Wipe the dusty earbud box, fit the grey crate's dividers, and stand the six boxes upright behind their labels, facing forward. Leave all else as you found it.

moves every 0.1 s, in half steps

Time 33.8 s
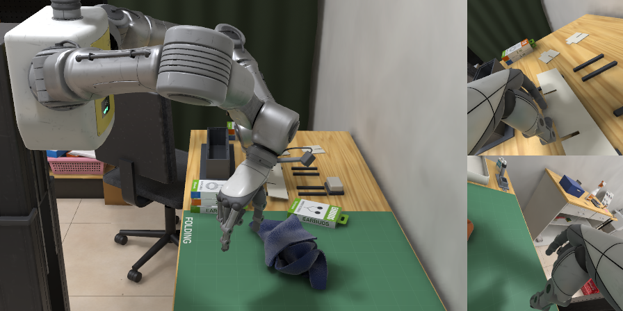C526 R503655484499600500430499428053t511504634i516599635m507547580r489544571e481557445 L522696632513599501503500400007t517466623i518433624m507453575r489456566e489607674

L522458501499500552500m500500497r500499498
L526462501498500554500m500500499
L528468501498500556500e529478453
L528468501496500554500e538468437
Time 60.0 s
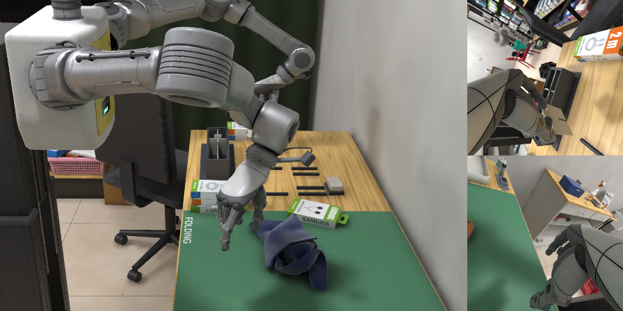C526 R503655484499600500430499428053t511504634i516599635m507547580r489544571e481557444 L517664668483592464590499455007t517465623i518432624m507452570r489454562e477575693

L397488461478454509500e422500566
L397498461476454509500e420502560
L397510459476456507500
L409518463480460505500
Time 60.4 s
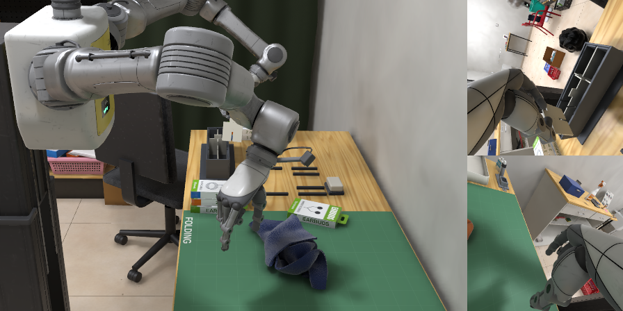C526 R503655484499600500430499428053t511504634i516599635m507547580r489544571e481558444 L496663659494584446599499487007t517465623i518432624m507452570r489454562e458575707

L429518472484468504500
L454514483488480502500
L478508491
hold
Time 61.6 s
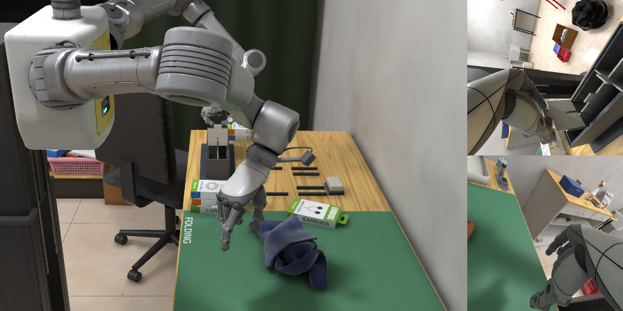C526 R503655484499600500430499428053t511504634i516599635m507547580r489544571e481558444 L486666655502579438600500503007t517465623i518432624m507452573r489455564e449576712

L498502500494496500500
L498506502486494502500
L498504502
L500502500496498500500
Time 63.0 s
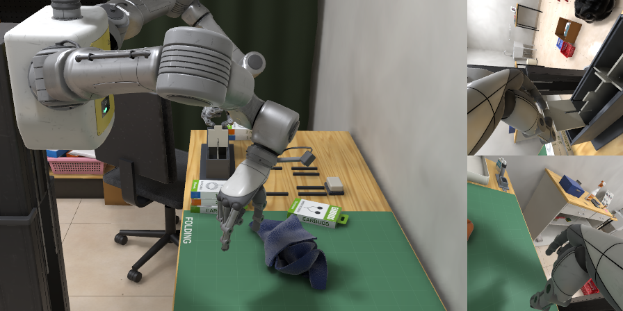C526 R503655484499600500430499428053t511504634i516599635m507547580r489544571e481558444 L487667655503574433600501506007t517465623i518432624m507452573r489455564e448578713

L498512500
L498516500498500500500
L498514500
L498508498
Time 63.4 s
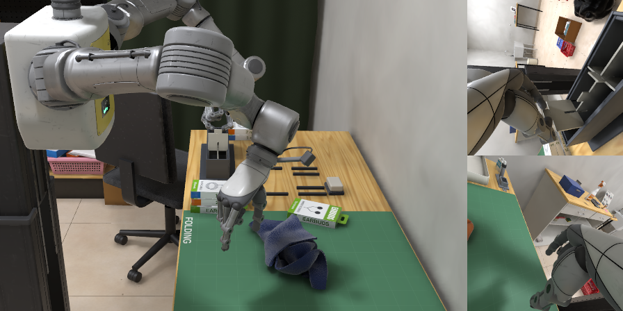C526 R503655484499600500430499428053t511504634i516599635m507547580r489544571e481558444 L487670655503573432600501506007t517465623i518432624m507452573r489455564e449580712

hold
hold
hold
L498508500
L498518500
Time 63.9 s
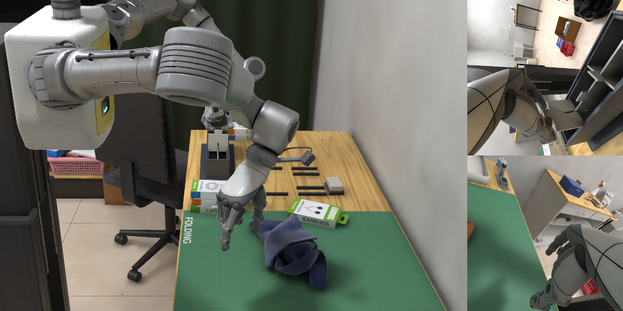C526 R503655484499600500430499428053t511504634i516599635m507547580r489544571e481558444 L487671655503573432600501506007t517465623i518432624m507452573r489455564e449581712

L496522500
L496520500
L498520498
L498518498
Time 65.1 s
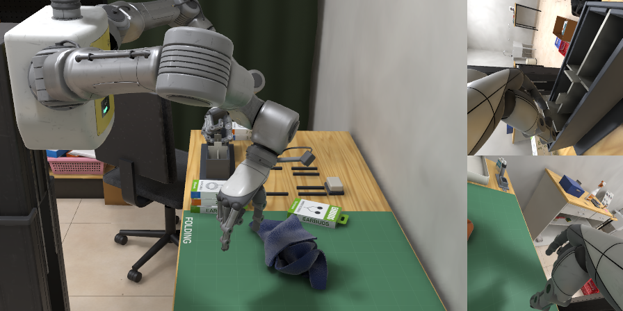C526 R503655484499600500430499428053t511504634i516599635m507547580r489544571e481558444 L487682655503573432600501506007t517465623i518432624m507452573r489455564e452587711

L498516498e516510492
hold
hold
hold
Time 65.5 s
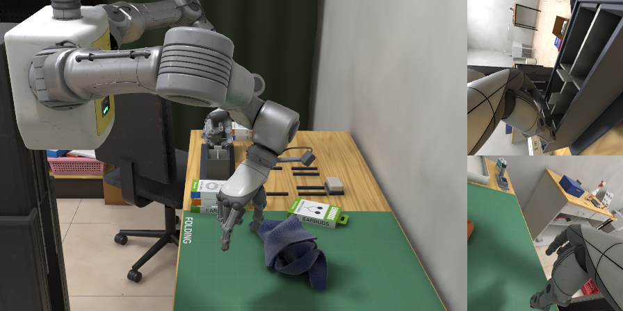C526 R503655484499600500430499428053t511504634i516599635m507547580r489544571e481558444 L487685655503573432600501506007t517465623i518432624m507452573r489455564e453588710

L498486500t500498499i500502499
L498474500t500501500i500501500
L498460498i500499500
L496452498t500501500
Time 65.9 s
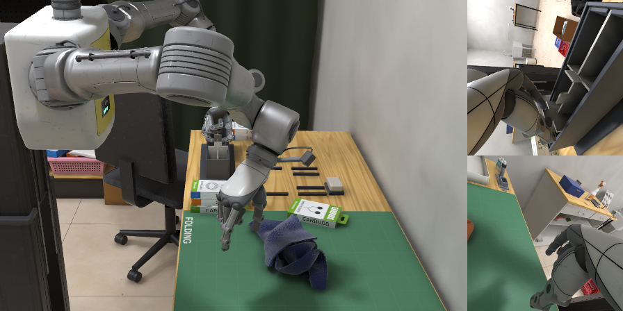C526 R503655484499600500430499428053t511504634i516599635m507547580r489544571e481558444 L487680655503573432600501506008t517466623i518432624m507452573r489455564e452585711

L496456498t500503500i500497500m500500502r500500501
L498468498500502500500m500501504r500501504
L500484498i500499500m500501505r500501505
Lm500500504r500501505
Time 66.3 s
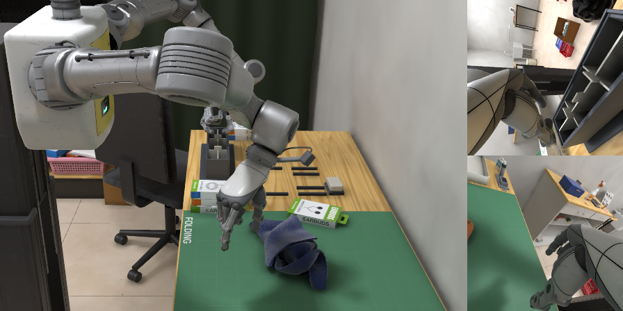C526 R503655484499600500430499428053t511504634i516599635m507547580r489544571e481558444 L487673655503574432600501505011t517469623i518429624m507453577r489456568e450581712

L498498500m500500503
hold
B500499501
B499492511
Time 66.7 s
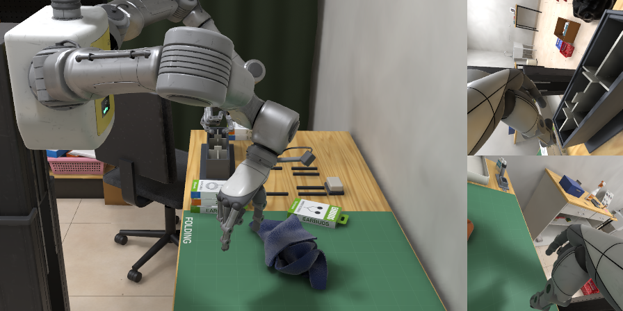C526 R503655484499600500430499428053t511504634i516599635m507547580r489544571e481558444 L486673656503573432600501505011t516469623i518429624m507453580r489457571e450581712

B497478528
B496465545
B495458553
B495458553
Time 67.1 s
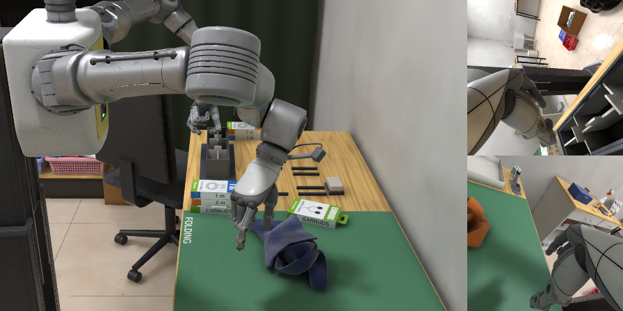C526 R511655485500600500439499421053t511504634i516599635m507547580r489544571e493558442 L474673653510573433599501517011t516469623i518429624m507453580r489457571e431581705

B496466544
B498480527
hold
hold
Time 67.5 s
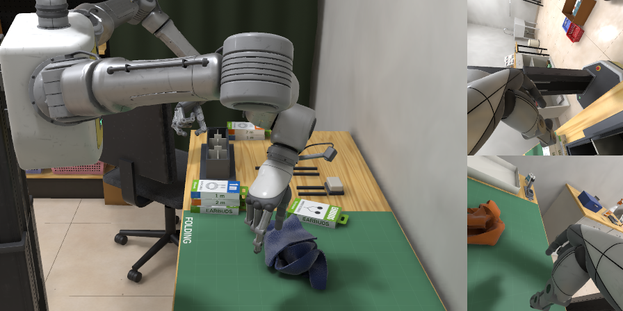C526 R517656485499600500446500416053t511504634i516599635m507547580r489544571e503558443 L466673650516574434597501525011t516469623i518429624m507453580r489457571e418582698

hold
hold
hold
hold
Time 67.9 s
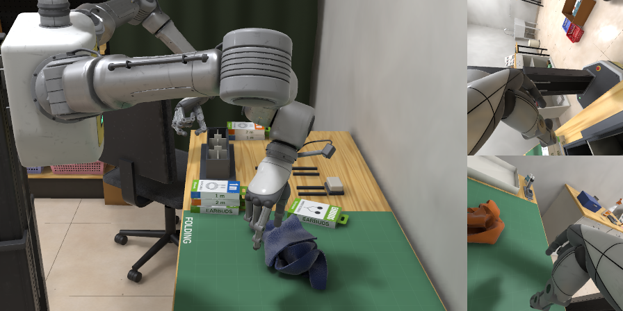C526 R516655487500600500446499416053t511504634i516599635m507547580r489544571e503558443 L465673651516573434597501525011t516469623i518429624m507453580r489457571e418581699

hold
hold
hold
hold
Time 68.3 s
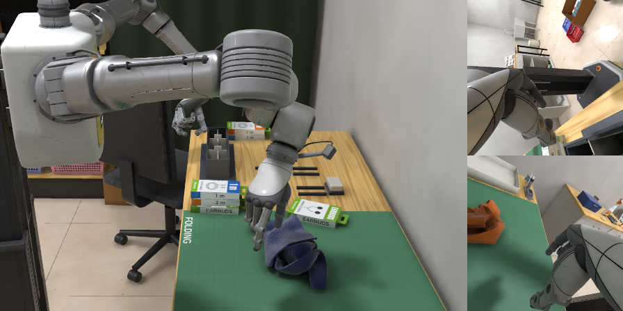C526 R516655487499600500446499416053t511504634i516599635m507547580r489544571e503558443 L466673651516573434597501525011t516469623i518429624m507453580r489457571e418582699

Lt500501500i500499501
Lt498507505i498491507
Lt496520512i498476512
Lt494533511i499466509
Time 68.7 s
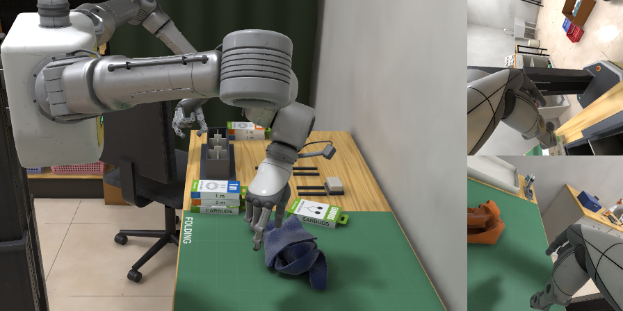C526 R516655486500600500446499416053t511504634i516599635m507547580r489544571e503558443 L466673651516574434597501525026t514477629i516417632m507453580r489457571e418582699

Lt494532504i500472502
Li501485498
Lt499509498
hold
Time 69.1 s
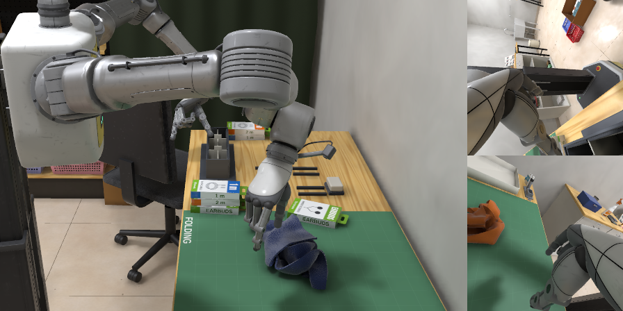C526 R516655487500600500446499416053t511504634i516599635m507547580r489544571e503558443 L466673651516574434597501525071t509509634i516389635m507453580r489457571e418582699

hold
L508498483506512501500t501496500i500503501
L520496468514528501500t501493501i500507501
L535496447522544501500i500510501
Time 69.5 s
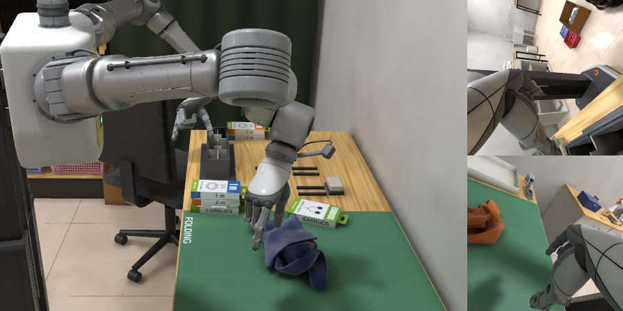C526 R516655487500600499446499416053t511504634i516599635m507547580r489544571e503558443 L467673648510576436599501516066t509505634i517392636m507453580r489457571e424582697

L545498432529554501500t501495500i500505500
L549498425531558499500i500503500
L547498425532560495500t501496500e633490425
L542500426531560491500i500505500e627488413
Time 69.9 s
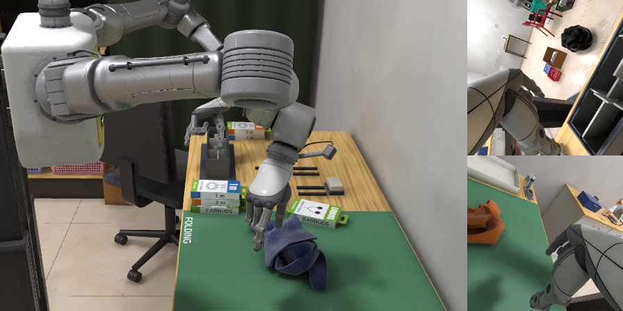C526 R517655486499600500446499416053t511504634i516599635m507547580r489544571e503558443 L477674634487588455597501474058t510500634i517398636m507453580r489457571e449581685

L540500425529560488500t500499500i499500500e617488406
L540500425528560484500t500497500i500502500e609486396
L540502427527560482500t500500499i500499500
L538502427524560479500t500501500
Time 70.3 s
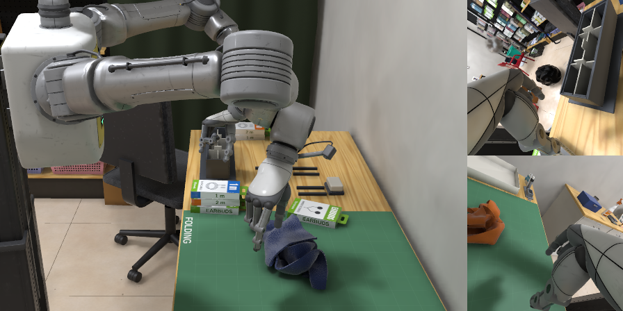C526 R516655486500600500446499416053t511504634i516599635m507547580r489544571e503558443 L486675619483597482575501434054t511497634i516401636m507453580r489457571e472577664

L535504428520560476500
L535506430517560473500
L535508432515560473500
L535512432513560472500
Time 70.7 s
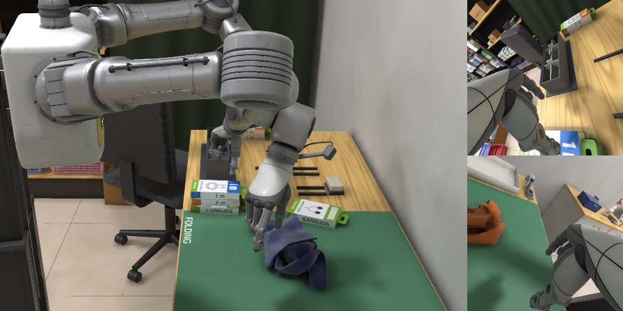C526 R516655486499600500446499416053t511504634i516599635m507547580r489544571e503558443 L495677605498600500539501408056t510499634i516400636m507453580r489457571e485574642

L532518436509558471500
L525518448504548474500
L517514465502532482500
L508506483500516490500
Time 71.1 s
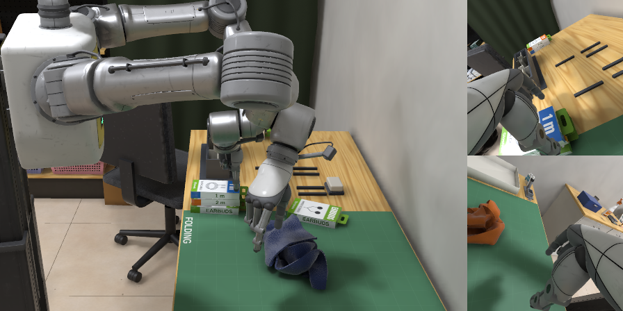C526 R516655486499600500446500416053t511504634i516599635m507547580r489544571e503558443 L502680593516599502505502400056t510499634i516400636m507453580r489457571e491574626

L501500496499506496500
hold
hold
hold
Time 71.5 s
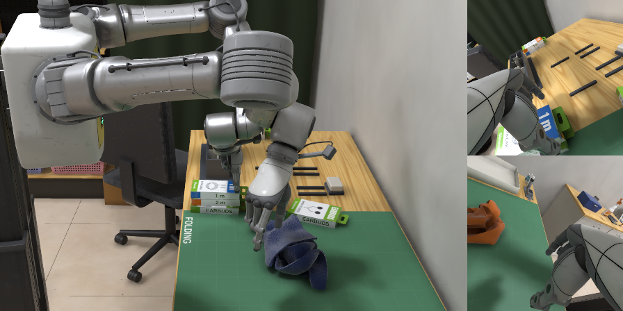C526 R517655486499600500446499416053t511504634i516599635m507547580r489544571e503558443 L502680592518598502502501400056t510499634i516400636m507453580r489457571e491574625

hold
L497500503
L497500505
L497500505
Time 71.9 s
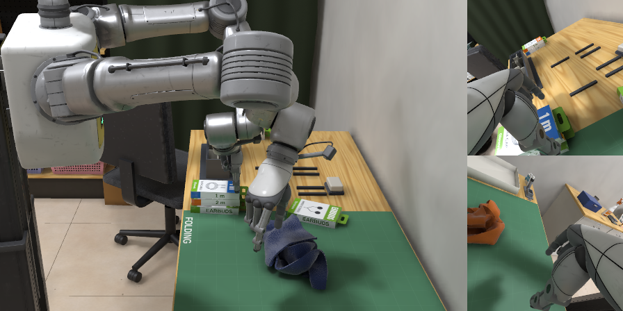C526 R516655486499600500446500416053t511504634i516599635m507547580r489544571e503558443 L502681593518598502502501400056t510499634i516400636m507453580r489457571e491574625

hold
hold
hold
L498512501t501497500i500502500
L499528504t501495500i500504500
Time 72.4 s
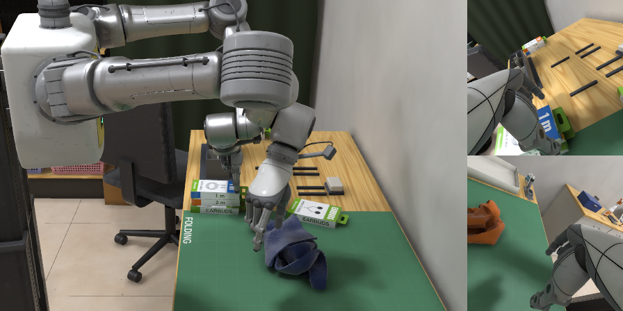C526 R516655486499600500446500416053t511504634i516599635m507547580r489544571e503558443 L502682593517598502502501400055t511498634i516400636m507453580r489457571e491575625

L499534504
L498530501t501495500i500504500
L496518501t501495500i500504500
Lt501495500i500504500
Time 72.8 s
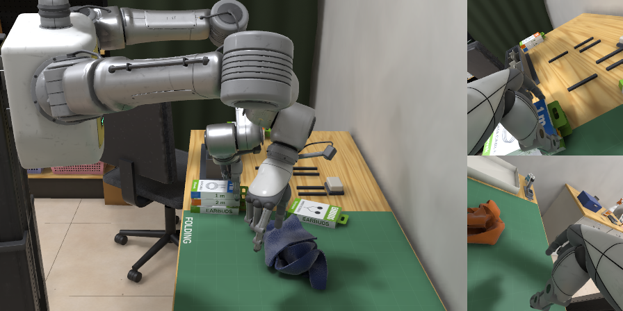C526 R517655486499600500446499416053t511504634i516599635m507547580r489544571e503558443 L502688593517598502502501400046t512492634i517406636m507453580r489457571e491580624

L498500501t501496500i500504500
Lt500499500i499500500
Lt500496500i500504500m500500499r500500499
Lt500495500i500505500m500500497r500500497
L498496501t500495500m500500496
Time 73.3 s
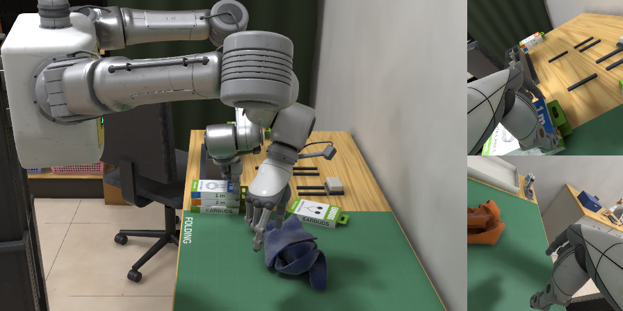C526 R517655486499600500446500416053t511504634i516599635m507547580r489544571e503558443 L502688593517598502502501400043t512490634i516407636m507453578r489457569e491580624

L496490501t500495500r500500497
L494478501t500495500m500500497r500500497
L489458502t500496500m500500497r500499498e498464501
L485440503t500496500m500499498r500499498
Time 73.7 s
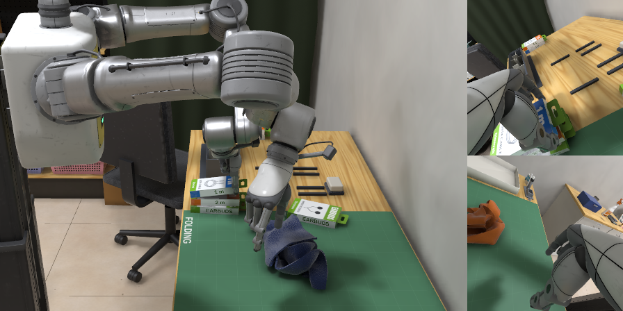C526 R517655486499600500446499416053t511504634i516599635m507547580r489544571e503557443 L501682593518598502502501400043t512490634i516407636m507453574r489456566e491576625

L477428501t500496500
L469422501t500496500
L460426503t499496500
L456434504t499496500
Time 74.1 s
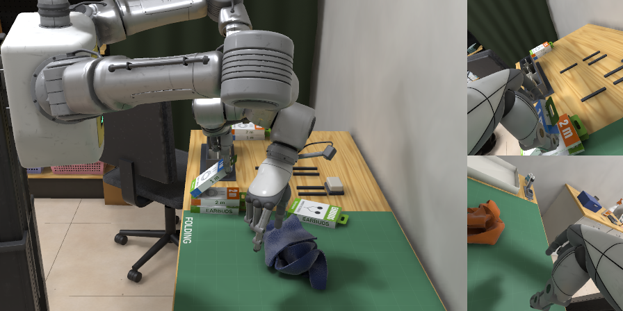C526 R516655486499600500446499416053t511504634i516599635m507547580r489544571e503557443 L494666593518598501502501400044t512490634i516408636m507452573r489456565e489563627

L456448504t499496500
L458458504t499496500i501504500
L467466509t499496500r500500501
L479470520t499496500
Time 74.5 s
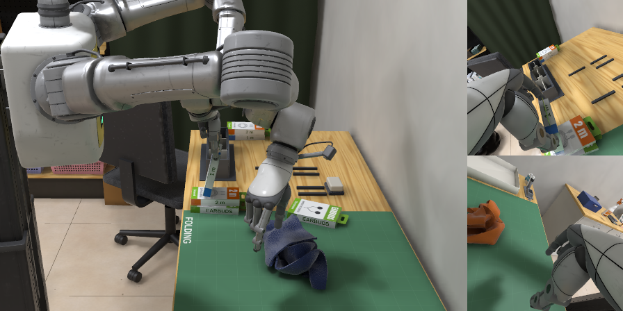C526 R516655486499600500446500416053t511504634i516599635m507547580r489544571e503557443 L487657595518598501502501400044t512490634i517408636m507452573r489456565e486556629

L495470540t499496500
L511468558t499496500i500503500
L521468577501498502500t499496500
L528468591t499496500
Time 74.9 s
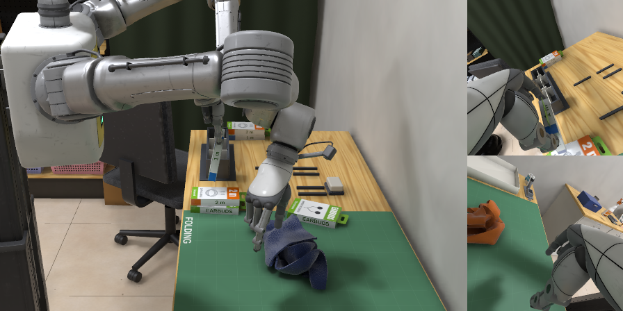C526 R517655486499600500446500416053t511504634i516599635m507547580r489544571e503557443 L490651608517599502503501400044t512490634i517408636m507452573r489456566e479549642

L532468598t499496500e437462584
L531472602t499496500
L533474602501498502500t499496500
L533478604t499496500
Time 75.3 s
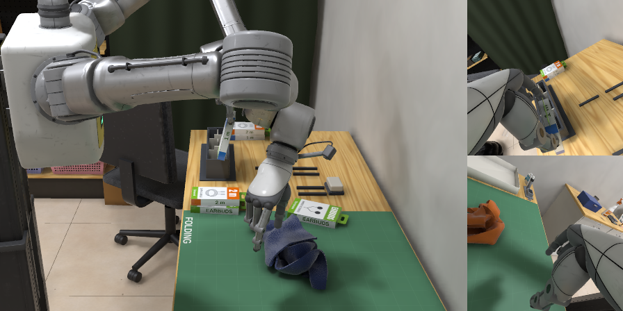C526 R516655486499600500446500416053t511504634i516599635m507547580r489544571e503558443 L497645630515599502504501400044t512490634i517408636m507452573r489456566e465543660

L533486604t499496500
L532490606t499496500
L530494606500498500500t499496500e450502546
L529496603501498502500t499496500
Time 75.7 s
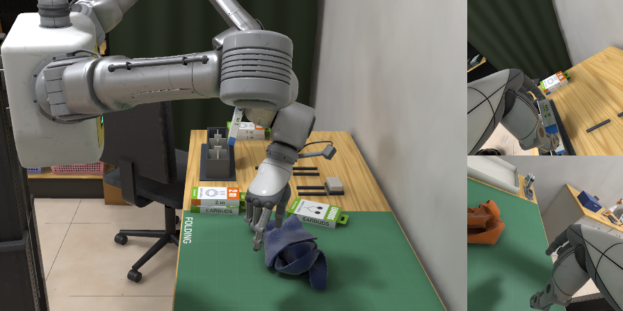C526 R516655486500600500446499416053t511504634i516599635m507547580r489544571e503558443 L505644653514599502505501400044t512490634i517408636m507452573r489456566e452542673

L529498603501498502500t499496500
L527502605t499496500
L519504601502498500500t499496500
L508506594501496502500t499496500
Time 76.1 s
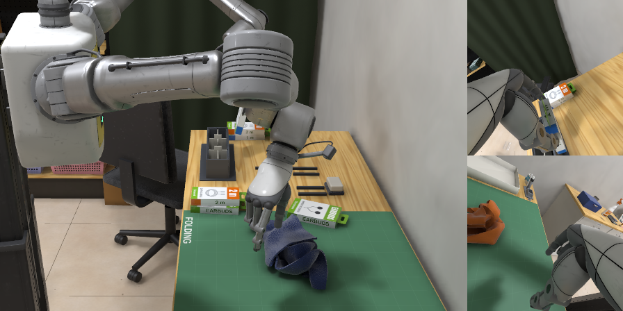C526 R516655486500600500446499416053t511504634i516599635m507547580r489544571e503558443 L510644675511599502506502400044t512490634i517408636m507452573r489456566e443545680

L491508580501496502500t499496500e479512518
L471510561501496502500t499496500
L450506536501498502500t499496500
L436504518500498502500t499496500e450516529
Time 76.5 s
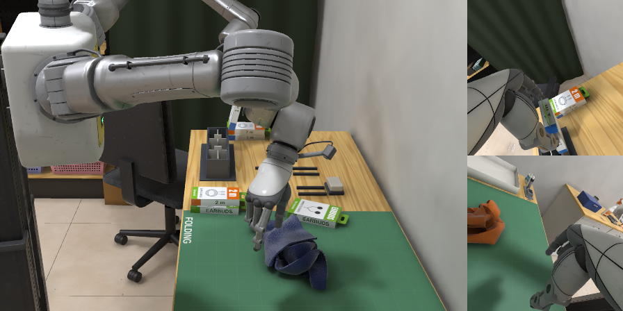C526 R517655486499600500446499416053t511504634i516599635m507547580r489544571e503557443 L502647687509600503508502400044t512490634i517408636m507452573r489456566e435546685

L435500505t499496500e450518527
L438500500t499496500
L455498498502500500500t499496500
L472498497t499496499
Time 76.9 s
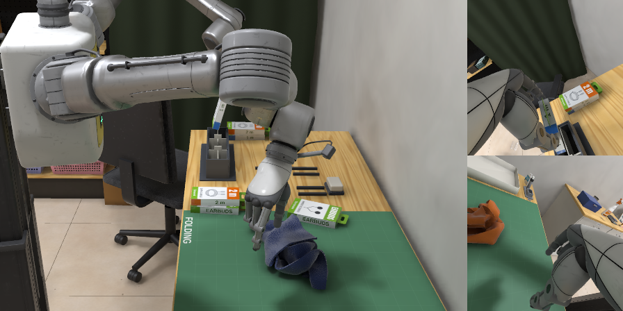C526 R516655487500600500446499416053t511504634i516599635m507547580r489544571e503558443 L491647688509600503508502400044t512490634i517408636m507452573r489456566e425548690

Lt500496499
Lt499496500
Lt499496500i500504500
hold
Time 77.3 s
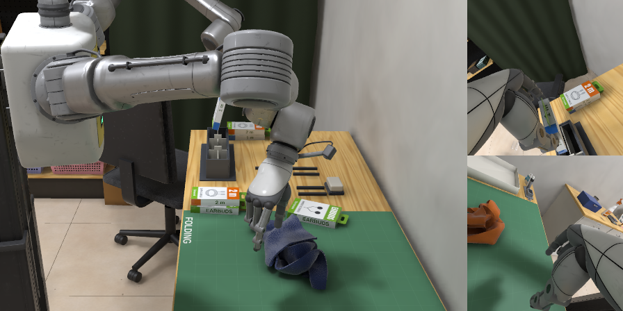C526 R516655486499600500446499416053t511504634i516599635m507547580r489544571e503558443 L491647688509600503509502400044t512490634i517408636m507452573r489456566e424548690

hold
hold
L497496497
L497496495
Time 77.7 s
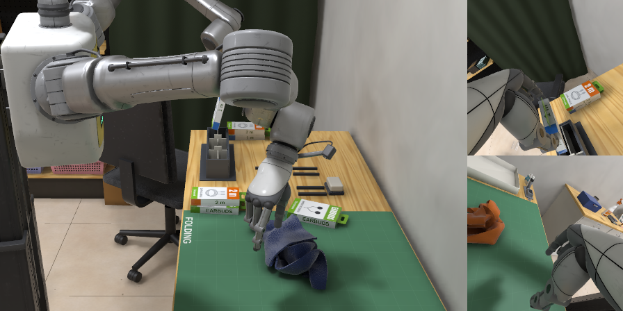C526 R516655486500600500446499416053t511504634i516599635m507547580r489544571e503558443 L491647687509600503509502400044t512490634i517408636m507452573r489456566e424548690

hold
hold
hold
L495504497
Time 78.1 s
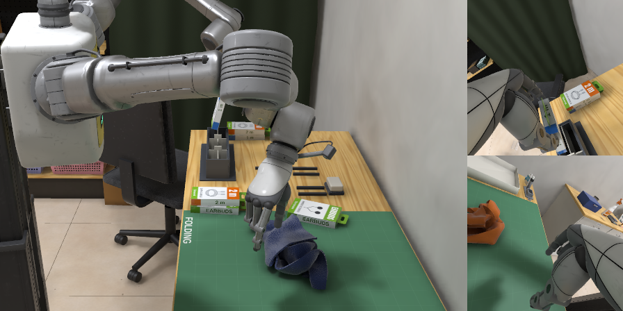C526 R516655486500600500446499416053t511504634i516599635m507547580r489544571e503558443 L491647687509600503509502400044t512490634i517408636m507452573r489456566e424548690

L491508496
L488514497
L490518498
L497520497
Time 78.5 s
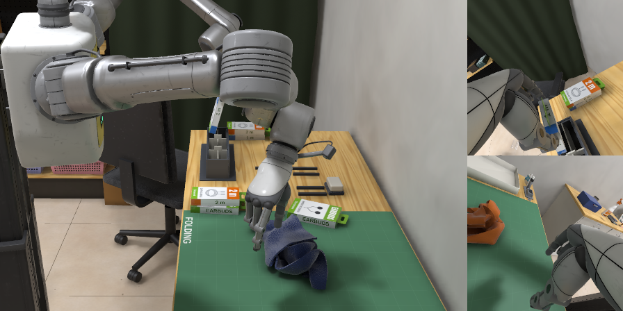C526 R516655486500600500446499416053t511504634i516599635m507547580r489544571e503558443 L489651687509600503509502400044t512490634i517408636m507452573r489456566e424549690

L502518499
L507514497
L509510498
L509510498
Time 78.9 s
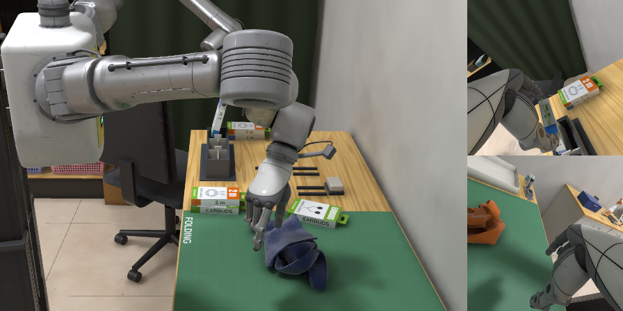C526 R516655486500600500446499416053t511504634i516599635m507547580r489544571e503558443 L491654687509600503509502400044t512490634i517408636m507452573r489456566e428551690

L506510499
L502510499
L499508498
L498504500
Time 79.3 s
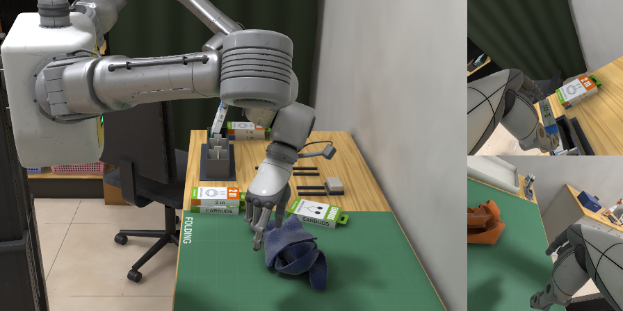C526 R516655486500600500446499416053t511504634i516599635m507547580r489544571e503558443 L492656687509600503509502400044t512490634i517408636m507452573r489456566e430552690

hold
Lt499496500
hold
L497498497t499496500
L490500498
L482502498
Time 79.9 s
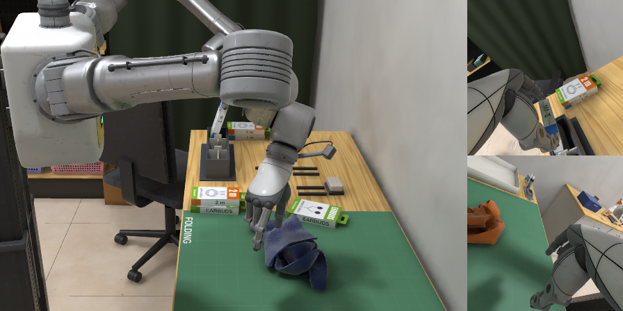C526 R516655486499600500446499416053t511504634i516599635m507547580r489544571e503558443 L491657687509600503509502400044t512490634i517408636m507452573r489456566e429552690

L473506500
L467510498500500502500
L467514498e498502501
L474518498500500502500
